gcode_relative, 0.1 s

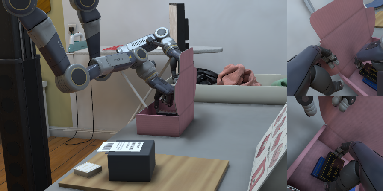R 444 155 810, 0 0 -100, 100 3 -1, 70, tips 15 5 124, 24 90 125, 7 90 125, -10 42 56, -22 42 51. L 471 253 914, 11 -34 -93, -87 43 -26, 37, tips 15 -21 124, 24 -73 125, 6 -73 125, -10 -40 66, -21 -39 59. Base. Camera 918 -1334 1225, -35 91 -22, 94 35 -4

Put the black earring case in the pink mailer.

T1 G91 G1 X0.3 Y0.4 Z-3.8 A0.0 B0.0 C0.0 S55.1
T2 G91 G1 X0.0 Y0.0 Z0.0 A0.0 B0.0 C0.0 S36.9
